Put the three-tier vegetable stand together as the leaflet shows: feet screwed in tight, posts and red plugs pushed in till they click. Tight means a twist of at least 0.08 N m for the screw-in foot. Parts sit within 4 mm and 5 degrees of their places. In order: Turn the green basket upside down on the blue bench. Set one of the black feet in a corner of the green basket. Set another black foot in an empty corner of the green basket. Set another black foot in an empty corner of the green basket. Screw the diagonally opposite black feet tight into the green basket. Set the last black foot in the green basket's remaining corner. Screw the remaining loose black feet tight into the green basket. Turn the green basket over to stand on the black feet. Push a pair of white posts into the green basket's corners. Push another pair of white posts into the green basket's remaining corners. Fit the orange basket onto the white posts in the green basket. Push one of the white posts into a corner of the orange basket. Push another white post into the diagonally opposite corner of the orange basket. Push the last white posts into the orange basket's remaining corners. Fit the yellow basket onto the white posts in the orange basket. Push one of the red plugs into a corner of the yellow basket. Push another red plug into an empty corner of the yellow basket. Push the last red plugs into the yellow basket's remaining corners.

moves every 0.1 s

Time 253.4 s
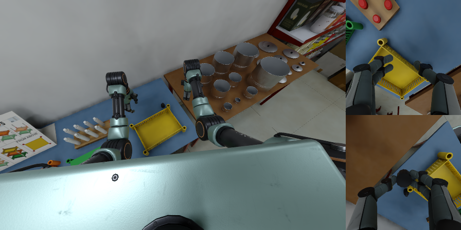C563 R522660370502600498479498402024t500479645i512520646m488519646e537611294 L436657348501600500528499596043t500531645i512470646m488470647e443619271

hold
L500499499
hold
hold
B499501505
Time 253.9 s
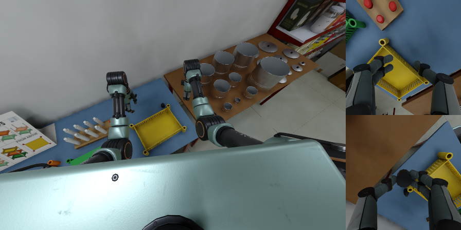C563 R522660370502600498479498402024t500479645i512520646m488519646e537611294 L435657348500600500525500597043t500531645i512470646m488470647e443619271

B497502514
B495502525
B494503535
B492505545
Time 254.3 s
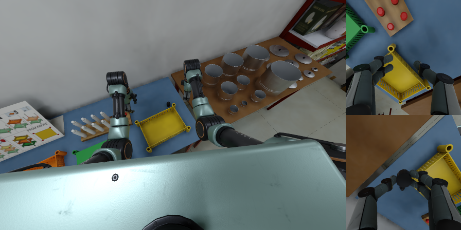C563 R522660370502600498479498402024t500479645i512520646m488519646e536611293 L435657348500600500525500597043t500531645i512470646m488470647e443619271

B490506553
B489506560
B488506566
B487506572
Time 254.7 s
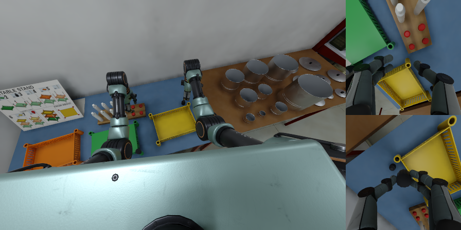C563 R523660370502600498479498402024t500479645i512520646m488519646e537611293 L435657348500600500525500597043t500531645i512470646m488470647e443619271

B486507576
B485507578
B485508581
R500498498 B485507580
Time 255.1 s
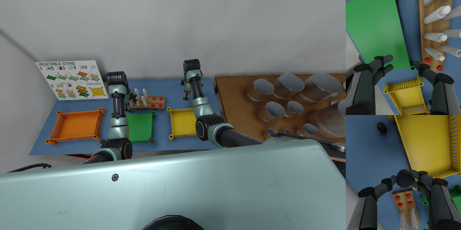C563 R522660370502600498479498402024t500479645i512520646m488519646e539611293 L435657348500600500525500597043t500531645i512470646m488470647e445619274

B485507579
B486507575
B487507570
B488506566
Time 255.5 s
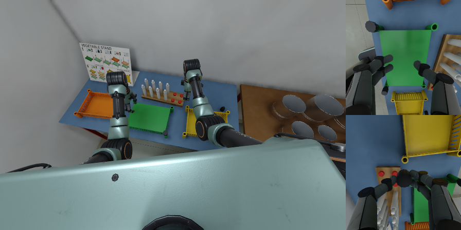C563 R523660370502600498479498402024t500479645i512520646m488519646e539611293 L435658348500600500525500597043t500531645i512470646m488470647e445619273

B490505559
B491505551
B492505541
B494503532
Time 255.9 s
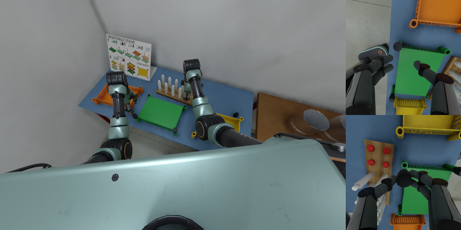C563 R523660370502600498479498402024t500479645i512520646m488519646e537611294 L435658348500600500525500597043t500531645i512470646m488470647e443619271

B496502524
B498501514
hold
hold
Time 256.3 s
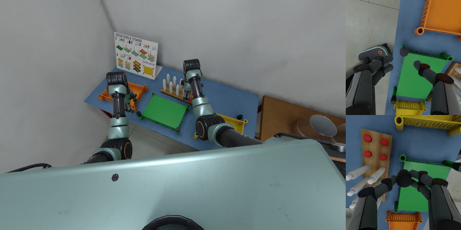C563 R523660370502600498479498402024t500479645i512520646m488519646e537611294 L435658348500600500525500597043t500531645i512470646m488470647e443619271

hold
hold
hold
hold
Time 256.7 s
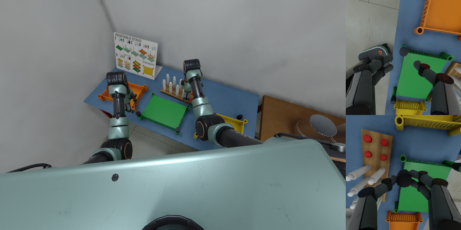C563 R523660370502600498479498402024t500479645i512520646m488519646e537611293 L435657348500600500525500597043t500531645i512470646m488470647e443619271

hold
hold
R501508499 L501508499
R502517498 L501517499
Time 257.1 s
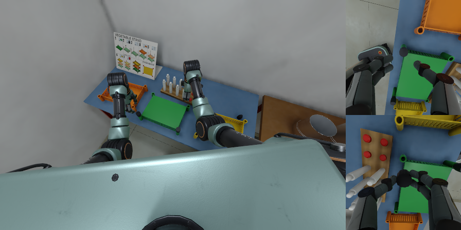C563 R523663370502600498479498402024t500479645i512520646m488519646e537611293 L435660348500600500525500597043t500531645i512470646m488470647e443620271

R503525497 L502525499
R503527497500501500500 L502527499
R502523497 L502523498500501500500
R502515498 L502515499
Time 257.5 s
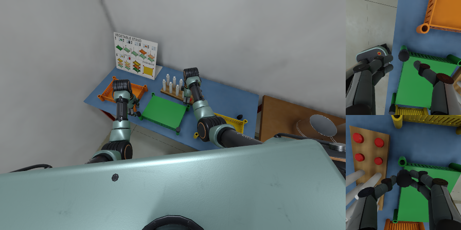C563 R523672370502600497478498402024t500479645i512520646m488519646e538612293 L436670348500600499526501597043t500531645i512470646m488470647e443620269

R501508498 L501507499
L500502499
R500499499 L500500499
hold
hold
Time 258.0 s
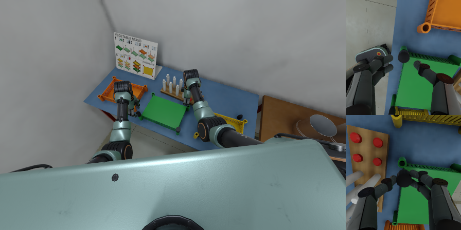C563 R524675369502600498478498402024t500479645i512520646m488519646e539612293 L436672348500600500526500597043t500531645i512470646m488470647e443621269

hold
hold
R501499500
hold
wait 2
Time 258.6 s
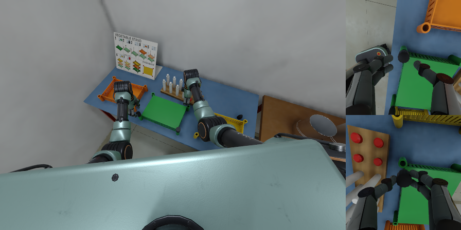C563 R524675370502600498478498402024t500479645i512520646m488519646e539612293 L436672348500600500526500597043t500531645i512470646m488470647e443621269

R509502497501500500500 L501507500501496500500
R517506496501500501500 L501516501501493500500
R514509496 L501518500500494500500
R506509498 L501515500500497500500
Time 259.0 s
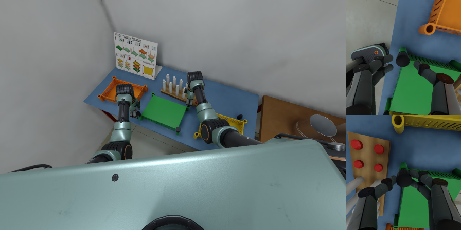C563 R529677369501600499478499402024t500479645i512520646m488519646e542614291 L436678349500600500519500598043t500531645i512470646m488470647e443621269

R500510499 L501514499
R499509499 L500512499
R500508499 L499507499
R500508499 L500502499
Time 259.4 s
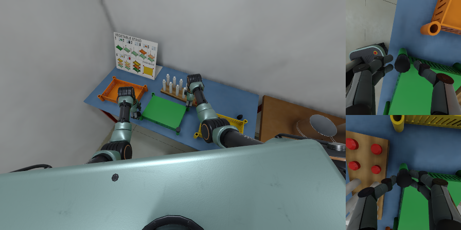C563 R529682369501600498478499402024t500479645i512520646m488519646e543614292 L437683349500600500518500598043t500531645i512470646m488470647e443621269

R501505499
hold
hold
R501501498501523499500
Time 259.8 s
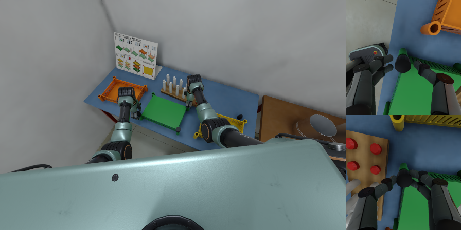C563 R529683369501600499475499403024t500479645i512520646m488519646e543613292 L437684349500600500518500598043t500531645i512470646m488470647e443621269

R502501498501546499500
R502500498501555500500
R502500498501555500500
R502500498501555500500
